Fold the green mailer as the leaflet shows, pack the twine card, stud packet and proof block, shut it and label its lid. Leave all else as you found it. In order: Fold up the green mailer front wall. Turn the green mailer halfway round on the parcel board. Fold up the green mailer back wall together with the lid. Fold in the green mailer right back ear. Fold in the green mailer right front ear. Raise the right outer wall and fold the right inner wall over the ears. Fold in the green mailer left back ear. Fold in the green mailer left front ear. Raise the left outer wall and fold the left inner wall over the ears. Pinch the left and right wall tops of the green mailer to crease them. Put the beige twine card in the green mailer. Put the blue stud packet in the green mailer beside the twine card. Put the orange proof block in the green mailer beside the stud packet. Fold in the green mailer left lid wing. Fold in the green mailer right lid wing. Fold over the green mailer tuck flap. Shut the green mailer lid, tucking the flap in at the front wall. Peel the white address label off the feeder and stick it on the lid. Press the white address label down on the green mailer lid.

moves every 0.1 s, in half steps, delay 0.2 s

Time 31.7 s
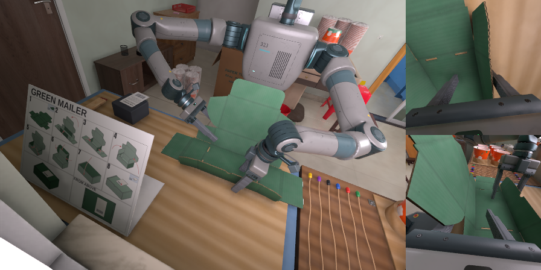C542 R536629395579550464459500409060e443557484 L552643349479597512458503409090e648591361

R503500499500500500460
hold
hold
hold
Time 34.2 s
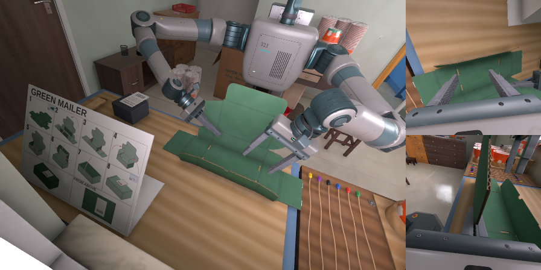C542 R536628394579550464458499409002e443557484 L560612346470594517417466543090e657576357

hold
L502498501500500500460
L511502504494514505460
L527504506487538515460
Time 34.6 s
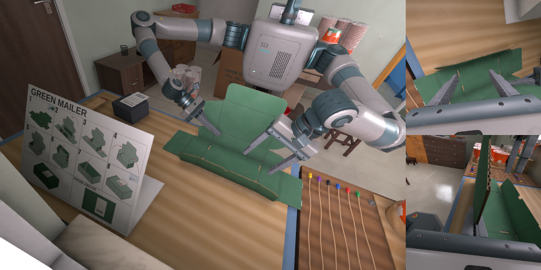C542 R536628394579550464458499409002e443557484 L560612346470594517418465546090e658576357

L543508511480558525460
L551508512478570531460
L554508515476574530485
L552510514476574530500
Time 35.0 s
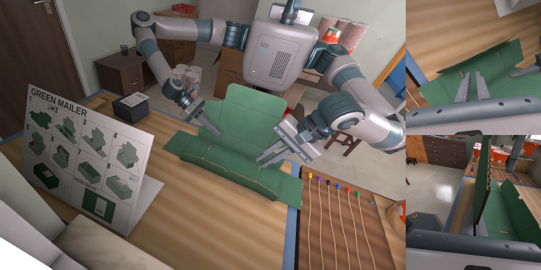C542 R536628394579550464458499409002e443557484 L565613347466592517433463564002e663578358

L554510515475574532500
L554510515475574532500
L555508517475574532500
L555508519475574532500
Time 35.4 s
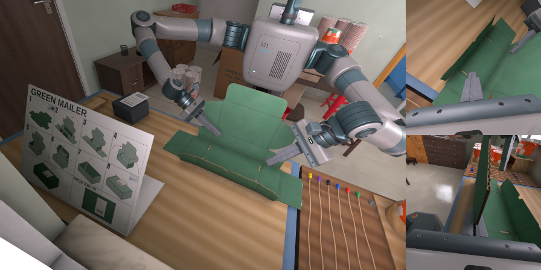C542 R536628394579550464458499409002e443557484 L573615349458588521472465589000e676584360

L559510525475574532500
L566510536473574533500
L576512557475562534500
R501502503502500501500 L584512587478546535500
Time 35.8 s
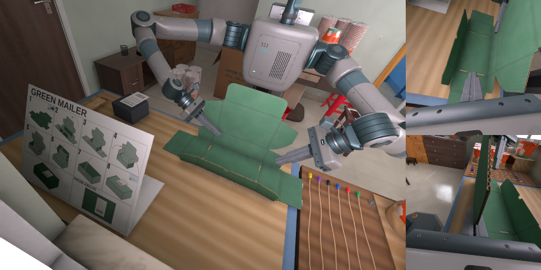C542 R536628394579550464459499409002e443558484 L582617352452583528517478596000e687588364

L582522605484526531500
L570536610490510524500
L547556590495502515500
L521576561500500508500
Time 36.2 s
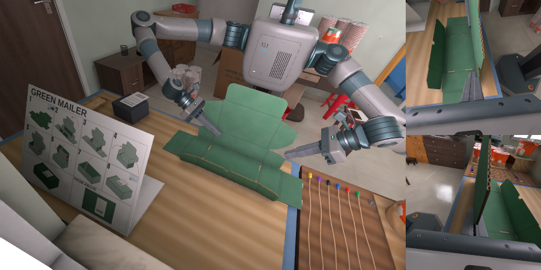C542 R536628394579550464459499409002e443557484 L595619365444577530542495591000e705593374

L497580522502502501500
L478574489504506493500
L462554461507510483500
L450534445512516476500
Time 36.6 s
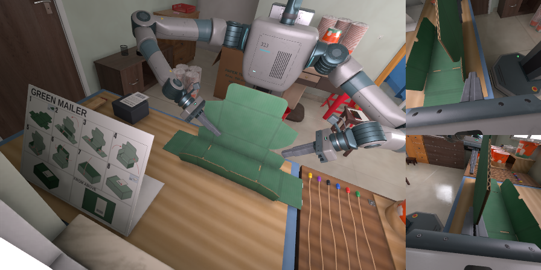C542 R536628394579550464458499409002e443558484 L599631374441575530543498590000e717597383

L441516442518522468500
R499502504 L435506448525528460500
L427500465526528456500
L419496485523526453500
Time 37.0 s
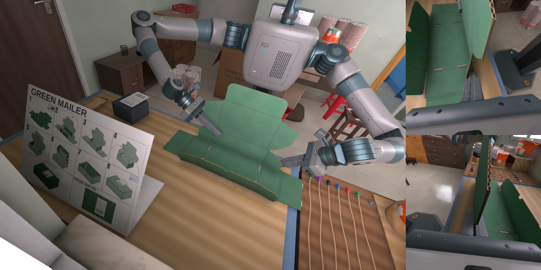C542 R536628394579550463458500409002e443557484 L591637365454579541550484585000e701601375

L417494510514518454500e324444445
R501502504 L421494530501510458500e359444462
L433494546493504470500
L451496556493500483500
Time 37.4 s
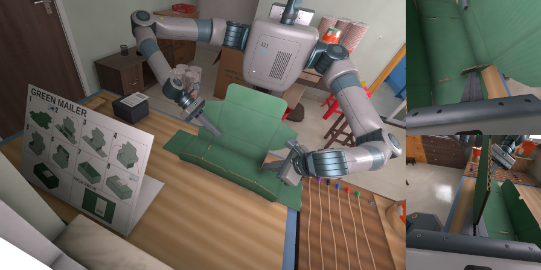C542 R536628394578550463458499409002e443557484 L578637363481581556554461574000e669597363

L468498549
hold
hold
L498498506500500500500
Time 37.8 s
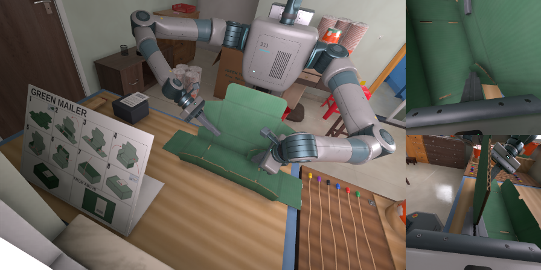C542 R536628394579550464458499409002e443557484 L570637371491584553551458575000e657592361

hold
hold
hold
L503496497499500502500
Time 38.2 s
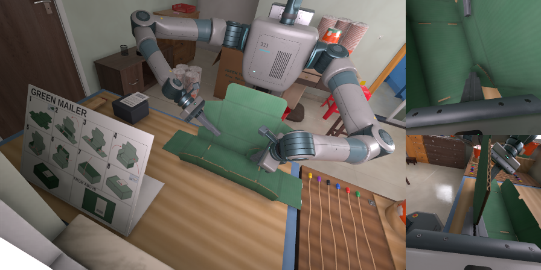C542 R536628394579550464458499409002e443557484 L570637372491584553550458575000e656592361

L517480472496498505500
L533458443491496508500
L540438412482494509500
L536426392474490509500
L519420372461488504500
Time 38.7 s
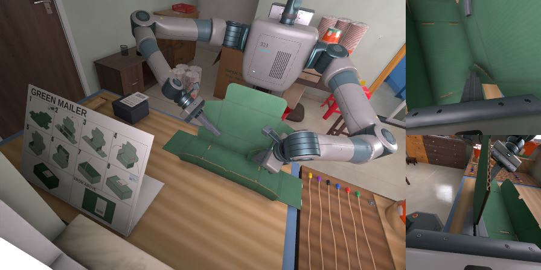C542 R536628394579550464459499409002e443557484 L571634368489585552551460576000e659591360

L502422354449486501500
L479442340444486497500
L465472336446486498500
L462516360457490497500
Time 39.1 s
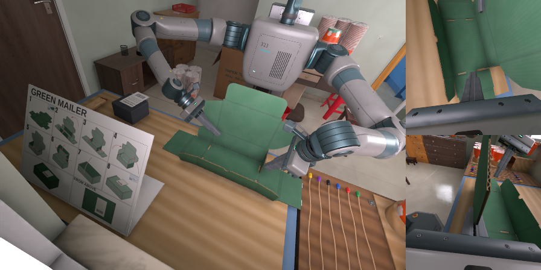C542 R536628394579550464458499409002e443557484 L575623348483592534547477585000e663580358

L470556394467492498500
L485588441479496500500
L502600480489498503500
L525582520498500508500
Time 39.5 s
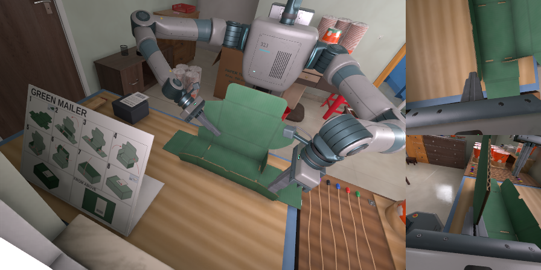C542 R536628394579550464458499409002e443557484 L569622325483598509541498591000e655574357

L545550552502500513500
L554522574504500514500
L553508586
L535504595505500506500
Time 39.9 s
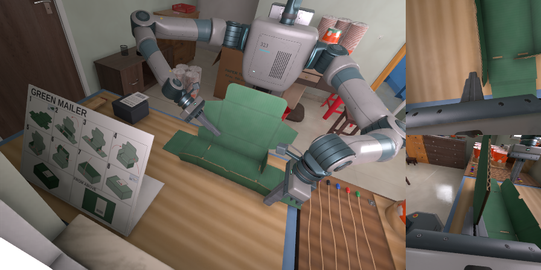C542 R536628394579550464459500409002e443557484 L572636325480598506540503591000e661582358

L513502598503500503500
L483500595499500502500
L459498586497498503500
L433498565495500503500
